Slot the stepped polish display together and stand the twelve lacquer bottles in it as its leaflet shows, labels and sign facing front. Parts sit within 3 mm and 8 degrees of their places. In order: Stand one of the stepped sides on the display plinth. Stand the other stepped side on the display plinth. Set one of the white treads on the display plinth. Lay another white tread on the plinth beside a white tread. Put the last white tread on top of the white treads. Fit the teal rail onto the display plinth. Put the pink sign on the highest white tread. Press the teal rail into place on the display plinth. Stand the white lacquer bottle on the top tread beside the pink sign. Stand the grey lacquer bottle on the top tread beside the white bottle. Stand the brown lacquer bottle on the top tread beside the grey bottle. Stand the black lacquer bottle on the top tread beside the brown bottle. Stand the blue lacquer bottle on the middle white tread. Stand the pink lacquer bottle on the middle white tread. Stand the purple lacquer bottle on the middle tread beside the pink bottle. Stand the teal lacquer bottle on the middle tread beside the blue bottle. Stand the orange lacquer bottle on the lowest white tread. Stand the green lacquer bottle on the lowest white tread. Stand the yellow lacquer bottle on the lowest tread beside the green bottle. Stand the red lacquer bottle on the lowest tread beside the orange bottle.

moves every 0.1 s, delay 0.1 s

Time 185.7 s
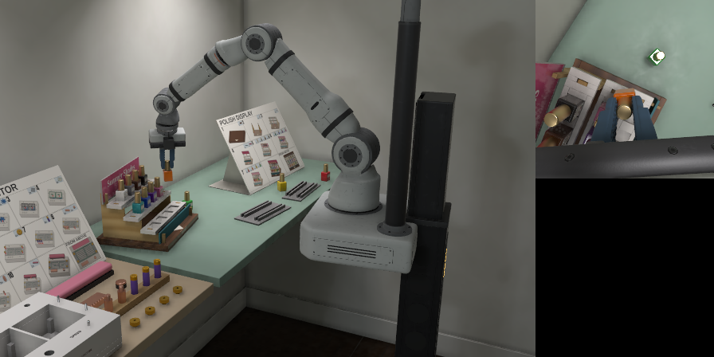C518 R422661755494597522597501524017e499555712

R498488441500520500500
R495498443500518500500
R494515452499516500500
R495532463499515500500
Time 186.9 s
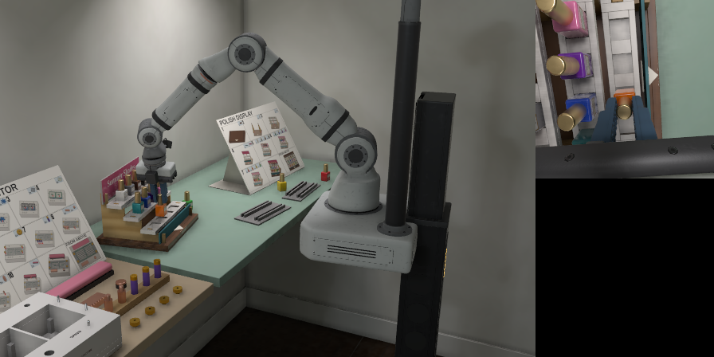C518 R421678720505597522597500476017e489561696

R500501500
R499503500
R499505500
R500505500
R501506500
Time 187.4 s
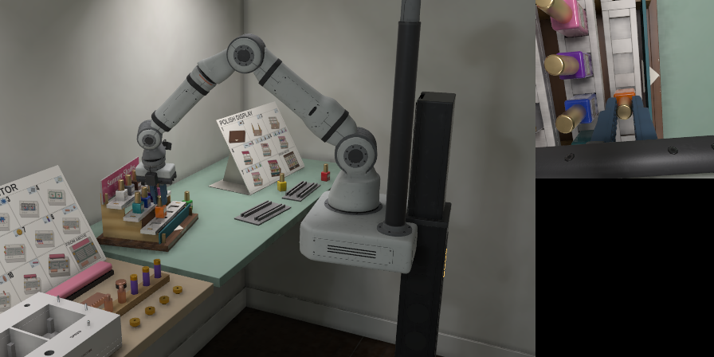C518 R421679720505597522597500476017e489562696

R501508500
R500506500
hold
hold
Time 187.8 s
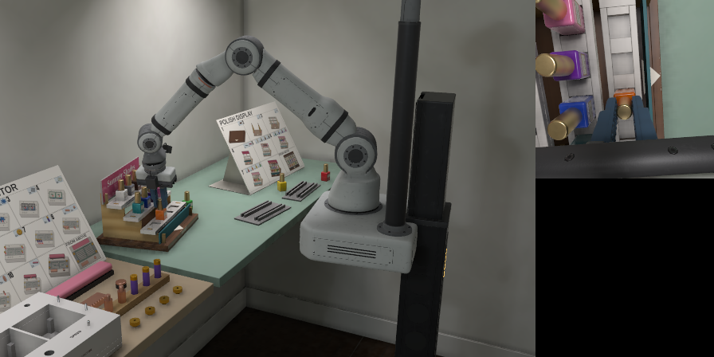C518 R421681720505597522597500476017e488563697

hold
hold
R500500500500500500517
hold
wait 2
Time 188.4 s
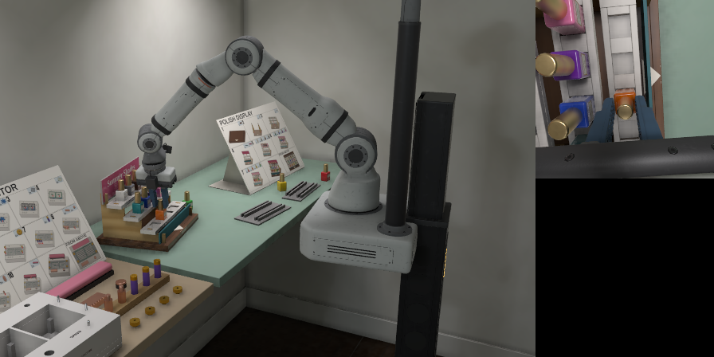C518 R421682720505597522597500476029e487563697

hold
hold
R500492500
R501483501
R507474507499496500500
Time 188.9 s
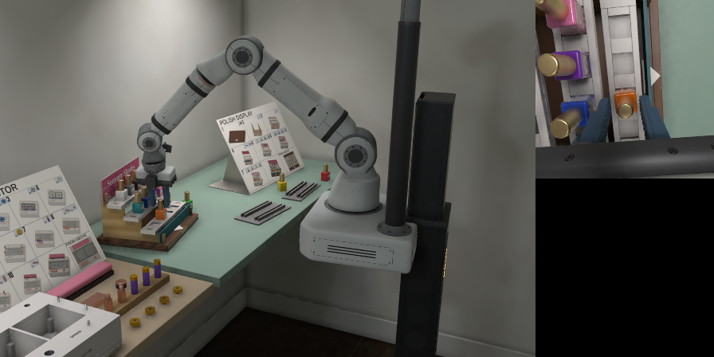C518 R421680720505597522597500476034e488563697

R515472516498490500500
R528478530496481501500
R537488541495474500500
R539498551494467499500
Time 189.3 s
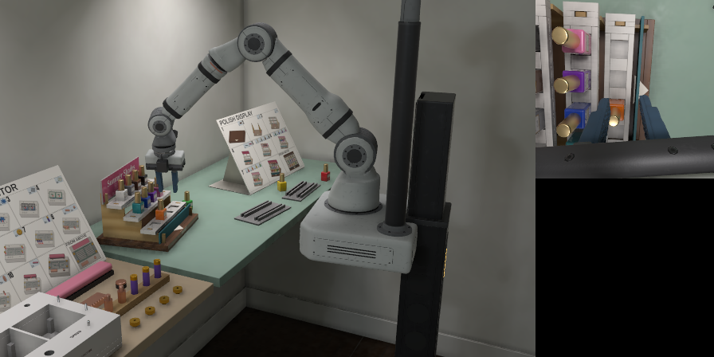C518 R429670728501598519600501495034e496554699

R533502556493463499500
R520504561493461498500
R507504564494461497500
R493507565495462496500
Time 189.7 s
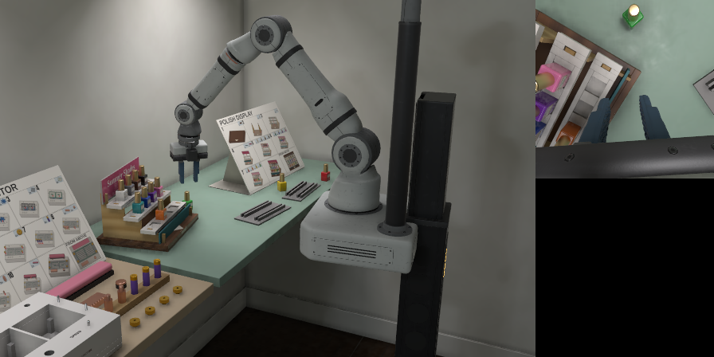C518 R440671751495600509590500543034e505550713

R486512562495465496500
R486523550496471496500
R489532536498478497500
R494532519500488498500
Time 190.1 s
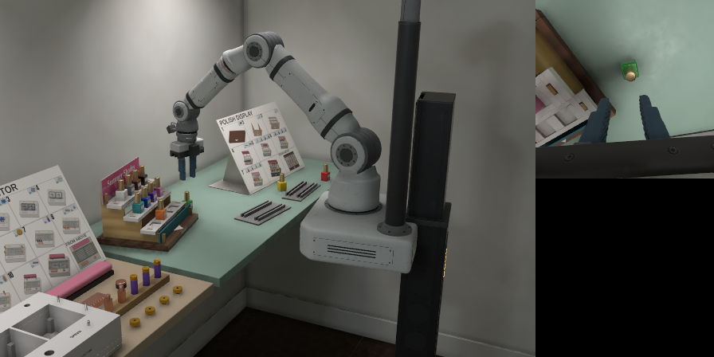C518 R436678774499600500563500578034e500563729

R497524507500495500500
R500513501
hold
hold
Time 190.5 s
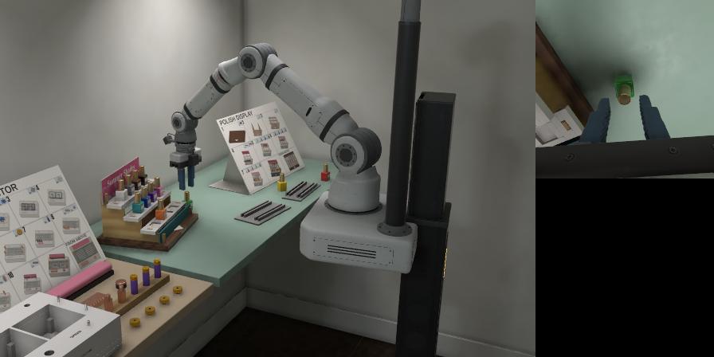C518 R435686778500600500557500583034e496572734

hold
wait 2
R500504499
R500509499
R500515499500499500500
